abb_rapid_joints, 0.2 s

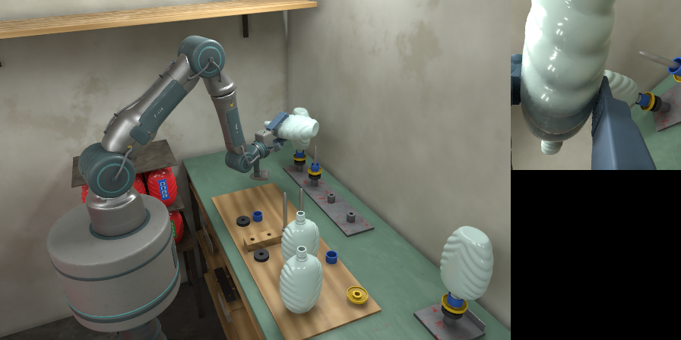R joints -14 47 124 -10 -82 -90, 671 206 266, 91 41 2, 3 -2 -100, 77. Torso joints 249. Base. Camera 104 -1009 867, 29 82 -49, 93 -36 -5
MoveAbsJ [-14.0,46.7,123.8,-10.5,-82.2,-90.2], vmax, fine, tool0;
g_MoveTo 77.1;
Set_torso [249.2];
Set_base [0.0,0.0,0.0];

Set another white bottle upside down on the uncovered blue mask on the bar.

MoveAbsJ [-11.1,45.2,124.0,-15.0,-82.3,-104.4], vmax, fine, tool0;
g_MoveTo 67.3;
Set_base [0.1,0.1,0.0];
